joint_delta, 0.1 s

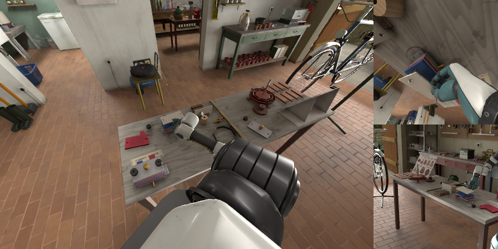R joints -9 36 103 24 -53 -156, 473 -454 103, 96 -17 -22, -20 10 -97, 0, tips 14 39 124, 24 52 125, 6 54 125, -10 43 56, -22 42 51. Torso joints 429. Base. Head -50 49. Camera 41 -65 729, 42 -51 -75, -77 -64 0

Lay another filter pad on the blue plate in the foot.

R524509491550450486501t502515494i498492497m499493497r500500500l501499501 E500500
